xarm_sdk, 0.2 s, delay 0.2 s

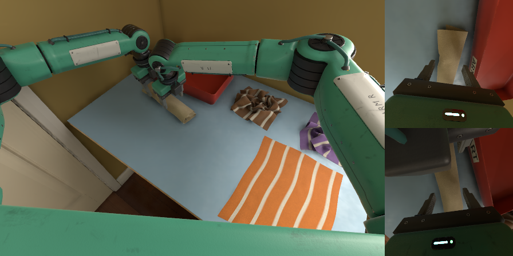R 627 117 57, 18 -1 -98, 74 -65 14, 69. L 692 191 53, 3 -17 -99, 74 -66 14, 70. Base. Head 4 54. Camera 130 7 570, 58 4 -81, 7 -100 0
right.set_servo_cartesian([627.1, 117.2, 56.9, 172.0, -6.2, 49.6])
right.set_gripper_position(537)
left.set_servo_cartesian([692.1, 191.1, 53.2, 172.1, 5.9, 47.6])
left.set_gripper_position(540)
base.move(0.0, 0.0, 0.0)
head.move(4.1, 54.0)

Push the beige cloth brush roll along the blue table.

right.set_servo_cartesian([620.7, 120.1, 93.1, 172.0, -6.2, 49.6])
left.set_servo_cartesian([687.2, 193.4, 89.6, 172.1, 5.9, 47.6])
base.move(0.2, 0.1, 0.0)
